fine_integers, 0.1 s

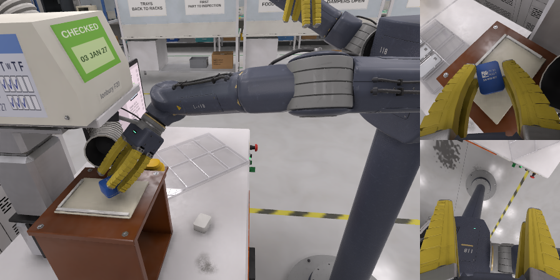R 346 -119 587, 0 0 -100, 0 -100 0, 110. L 894 148 304, 67 39 -64, 50 -86 0, 42. Camera 707 668 691, -9 -86 -50, -99 13 -4
34554,-11914,58728,-31414,0,8,11012,89366,14842,30352,-25650,-6941,-12065,4242

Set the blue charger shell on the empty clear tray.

34535,-11928,58732,-31415,1,1,11014,87333,13627,31676,-25650,-6963,-11997,3888
